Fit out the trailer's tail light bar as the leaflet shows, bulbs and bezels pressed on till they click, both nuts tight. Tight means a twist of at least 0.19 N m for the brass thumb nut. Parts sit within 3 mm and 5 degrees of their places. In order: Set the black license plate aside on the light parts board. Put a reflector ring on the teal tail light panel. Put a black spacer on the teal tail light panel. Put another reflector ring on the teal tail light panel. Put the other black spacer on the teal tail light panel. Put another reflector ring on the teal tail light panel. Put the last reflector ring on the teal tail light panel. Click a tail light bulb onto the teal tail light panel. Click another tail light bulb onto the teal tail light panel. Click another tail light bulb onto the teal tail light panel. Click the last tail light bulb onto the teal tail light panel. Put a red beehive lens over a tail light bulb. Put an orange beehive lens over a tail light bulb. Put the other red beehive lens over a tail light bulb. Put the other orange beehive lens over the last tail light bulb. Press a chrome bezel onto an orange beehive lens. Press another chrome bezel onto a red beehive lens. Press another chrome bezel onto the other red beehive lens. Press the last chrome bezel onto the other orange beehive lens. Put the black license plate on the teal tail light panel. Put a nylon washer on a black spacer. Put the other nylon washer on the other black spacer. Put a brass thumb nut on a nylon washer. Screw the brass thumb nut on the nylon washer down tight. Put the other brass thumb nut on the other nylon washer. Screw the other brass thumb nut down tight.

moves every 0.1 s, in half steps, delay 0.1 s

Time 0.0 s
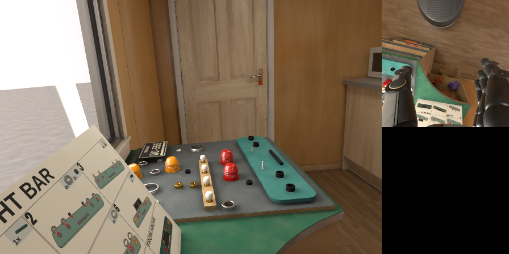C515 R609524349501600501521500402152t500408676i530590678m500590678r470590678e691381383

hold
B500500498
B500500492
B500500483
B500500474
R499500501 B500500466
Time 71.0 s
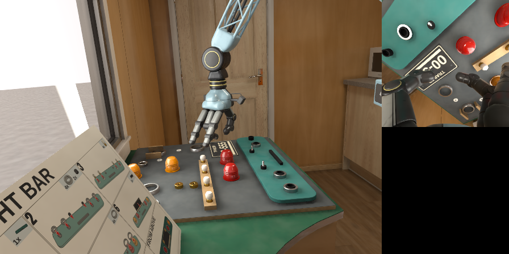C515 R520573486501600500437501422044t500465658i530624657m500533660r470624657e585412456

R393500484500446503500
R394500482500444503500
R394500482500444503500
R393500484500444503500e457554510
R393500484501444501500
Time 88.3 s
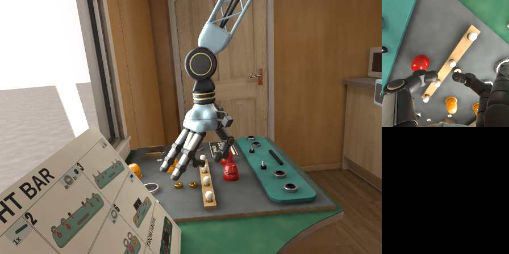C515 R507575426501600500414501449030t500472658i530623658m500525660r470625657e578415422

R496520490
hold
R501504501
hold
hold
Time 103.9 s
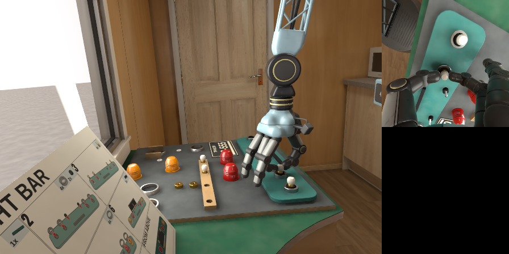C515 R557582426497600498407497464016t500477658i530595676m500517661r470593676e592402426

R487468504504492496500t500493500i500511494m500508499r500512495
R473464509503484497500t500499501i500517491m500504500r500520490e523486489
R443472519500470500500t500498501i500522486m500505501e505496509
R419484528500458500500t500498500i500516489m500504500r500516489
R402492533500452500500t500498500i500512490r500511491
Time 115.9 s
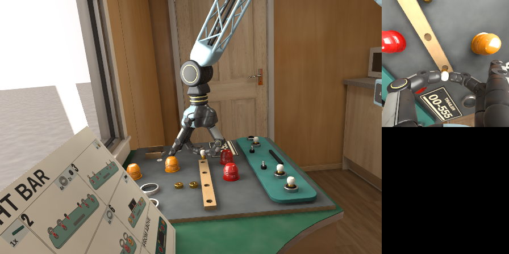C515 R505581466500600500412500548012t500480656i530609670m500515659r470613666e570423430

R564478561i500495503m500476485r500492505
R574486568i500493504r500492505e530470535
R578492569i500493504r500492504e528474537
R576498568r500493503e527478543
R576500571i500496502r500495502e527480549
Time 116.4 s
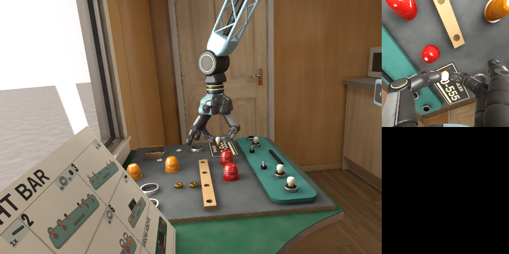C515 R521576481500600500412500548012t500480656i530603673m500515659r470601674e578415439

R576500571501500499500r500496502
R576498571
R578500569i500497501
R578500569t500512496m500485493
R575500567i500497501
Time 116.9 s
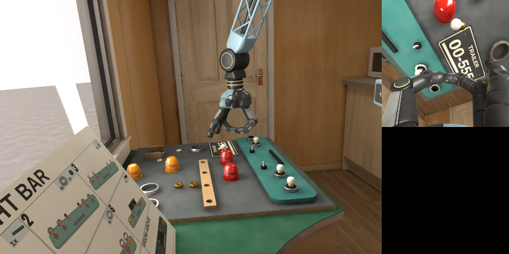C515 R543576501500600500412500548000t500486654i530597675m500504653r470594677e588409456

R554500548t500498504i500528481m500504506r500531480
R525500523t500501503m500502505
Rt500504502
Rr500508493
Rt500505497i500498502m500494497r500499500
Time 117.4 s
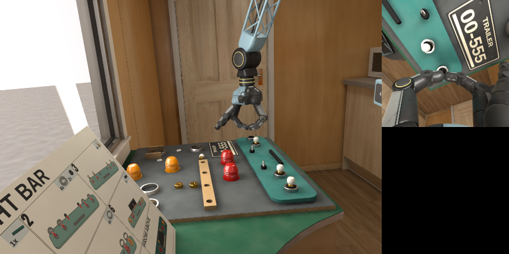C515 R552576509500600500412500548000t500486659i530622659m500507660r470623659e591408461

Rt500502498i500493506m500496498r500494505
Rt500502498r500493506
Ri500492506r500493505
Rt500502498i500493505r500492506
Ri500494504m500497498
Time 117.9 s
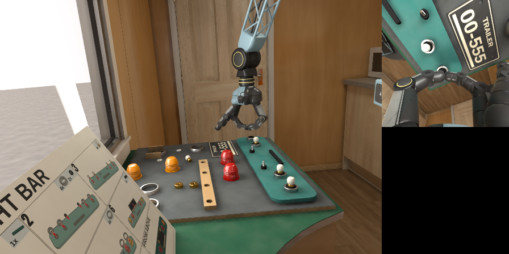C515 R552576510500600500412500548000t500488659i530617663m500507660r470617663e591408461

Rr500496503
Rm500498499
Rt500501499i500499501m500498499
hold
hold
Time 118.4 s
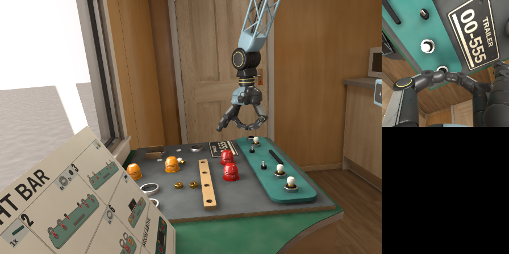C515 R552576510500600500412500548000t500487658i530611667m500507660r470611667e591408461

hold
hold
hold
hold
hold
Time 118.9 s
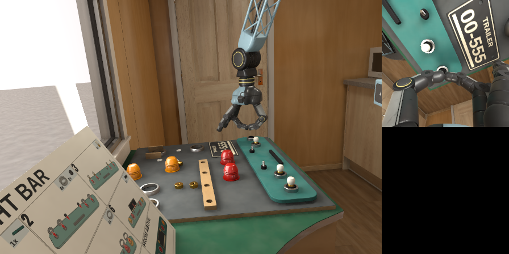C515 R552576510500600500412500548000t500487658i530611668m500507660r470611667e591408461

hold
R497492494m500499499
R492484489t500497499i500503498m500503500r500502498
R479480473t500489501i500509493m500513501r500508494
R467482457t500484501i500513490m500519501r500513490
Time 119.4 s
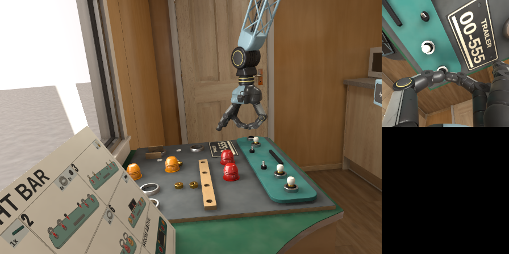C515 R552574509500600500412500548000t500487658i530611668m500508659r470611667e591407459

R456488443t500485501i500511491m500517500r500510492
R449492433t500491500r500507495
R445496428m500504500
R445498428t500499499
R454500441
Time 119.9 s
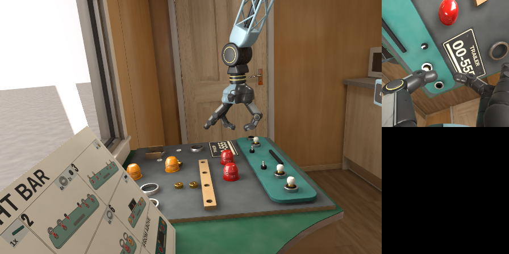C515 R540571494500600500412500548033t500471658i530624657m500527660r470625657e589407448

R467502457t500501500
R483508477m500499500
R493512493
R499510501
hold
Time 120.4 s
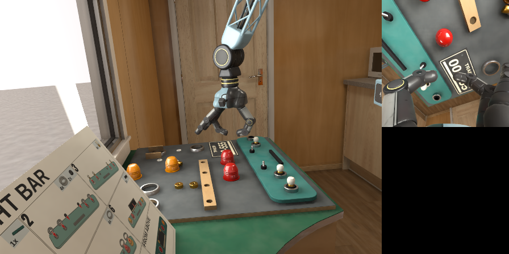C515 R533573484501600500412500548032t500471658i530624657m500526660r470625657e585409442

hold
hold
hold
R487500496500498500500t500498500m500502500
R472500491500494500500t500495500m500506500
R451500486500490500500t500494500m500507500
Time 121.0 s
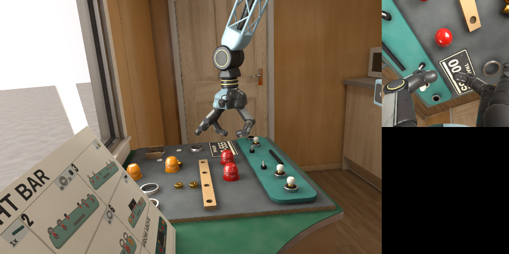C515 R532573484500600500412500548032t500471658i530624657m500526660r470625657e585409442

R434500483500484500500m500505500
R414498477500480500500e466530482
R400500474500478500500e461536482
R393500470499476501500t500499500e459540486
R393500472500476503500
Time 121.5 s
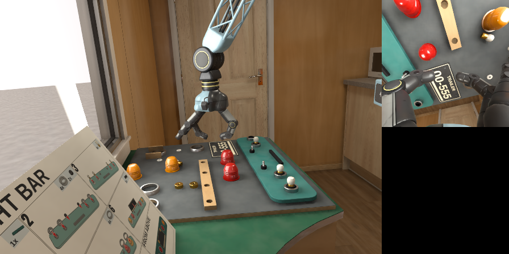C515 R510573478501600500405501532044t500466658i530625657m500533660r470625657e575418438

R393502472500476503500
R397504471501476501500
R414508477501482501500
R437512483500490503500
R465516492
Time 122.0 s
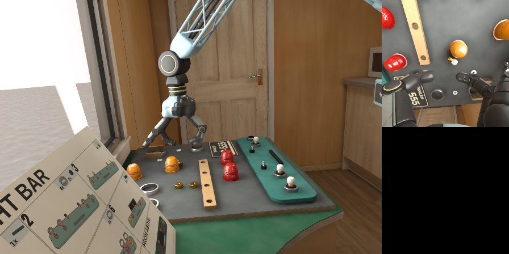C515 R486574471501600500401501514045t500465658i530625657m500533660r470625657e566429436

R487518498
R500512500
hold
R501500501500500500500
hold
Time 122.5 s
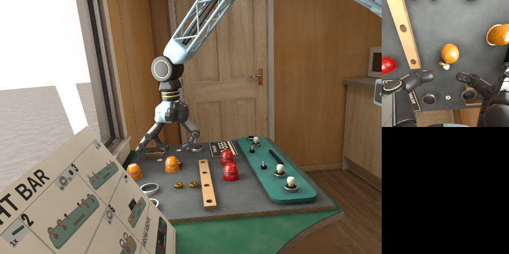C515 R481577470500600500401500512045t500465658i530625657m500533660r470625657e563433437

R500500500
hold
hold
R497512503500482500500t500505500m500496500
R494526506500468500500t500506500m500495500
R494540508500470500500m500495500
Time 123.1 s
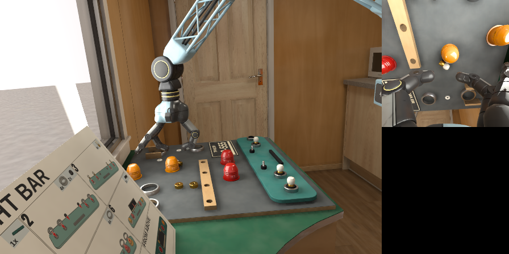C515 R481578470500600500400500508044t500466658i530625657m500532660r470625657e563433437

R496546504500480500500t500501499m500498499
R499542501t500502499i500495505m500496498r500495504
R500534500t500501500i500501500m500497500r500500499
R500520500t500503501i500501499m500496501r500501499
R500512500t500504500i500502498m500496501
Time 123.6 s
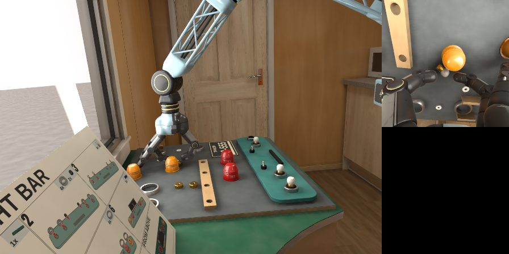C515 R480588471501600500400501491032t500471657i530623659m500526659r470622659e559440441

Rt500504500m500495500
Rt500504500m500495500
Rt500503500m500495500
Rt500503500m500495500
Rt500504500m500495500
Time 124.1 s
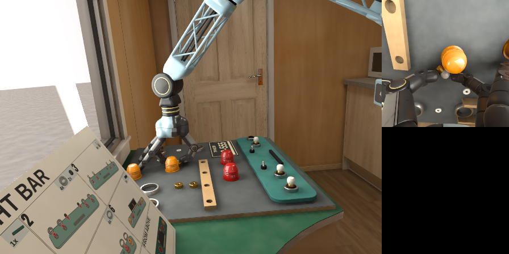C515 R480590471500600500400500492021t500475658i530622659m500520660r470625656e559441441

Rt500504500m500495500
Rt500500499m500499500
Rt500501498i500501499m500498498r500498502
Ri500498502m500496497r500493506
Rt500502499i500495504r500493506
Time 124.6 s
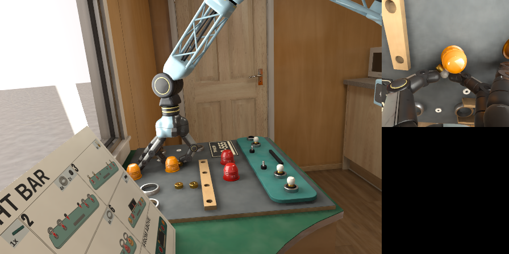C515 R480590471500600500400500492016t500477658i530622659m500516660r470625657e559441441

Rt500503499i500494505m500496499r500492506
Ri500494504r500492506
Ri500497502m500496499r500492506
R500494503t500503499i500498502m500495498r500492505
R500490508i500493504r500492505
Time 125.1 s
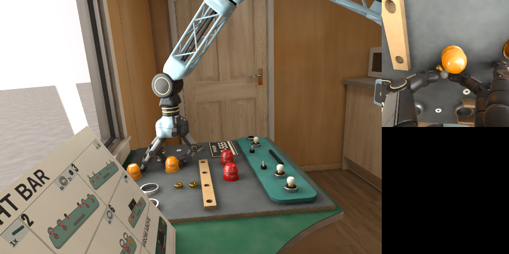C515 R480590471500600500400500492014t500478658i530614666m500515660r470613667e559440441

R500490520t500504499i500495503r500492505
R499494528i500499501r500492504
R497500534
R497506531
R498508521
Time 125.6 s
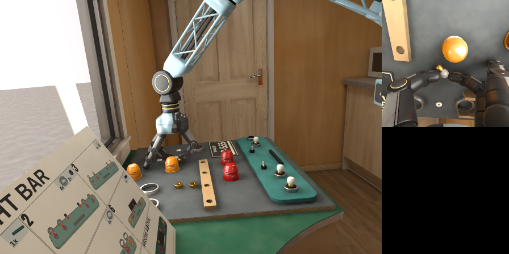C515 R480588477500600500400500492014t500478658i530607671m500515660r470601673e559441445

R501510513t500502499i500501499m500496498r500499501
R501508507500500500500t500501500i500499500m500499500
Rt500499500i500499501m500501500r500498501
hold
Rt500499500
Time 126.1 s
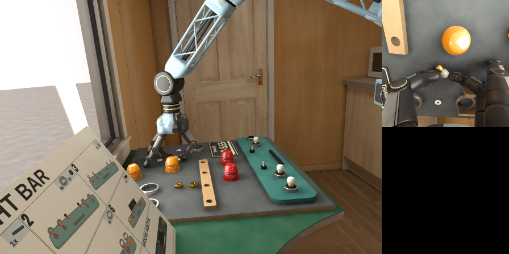C515 R479589480498600500400498491015t500478658i530606671m500516660r470603672e559441447

Rt500498500m500501500
Rt500496500m500503500
Rt500493500i500503498m500509500r500505497
Ri500510493r500509495
Rt500497500i500519485r500516490
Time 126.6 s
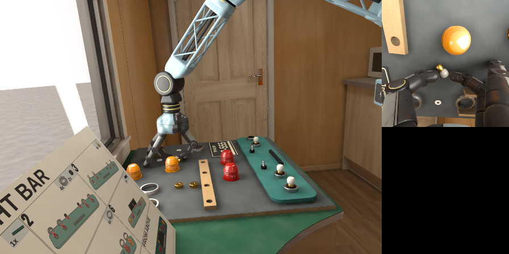C515 R479589480498600500400498491023t500474658i530608671m500520660r470604671e559441447

Ri500517485r500514490
Rt500501500i500510492r500514489
Rr500507494
hold
Ri500499501
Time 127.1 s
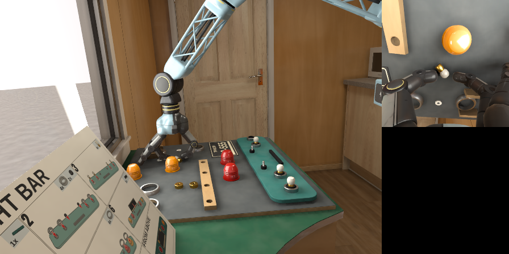C515 R480590480500600500400500491031t500471658i530625656m500526660r470624657e558442447

hold
R500500500499498499500
R500498500494494500500
R500496500489488500500
R500494500482482498500
R500496500479478498500
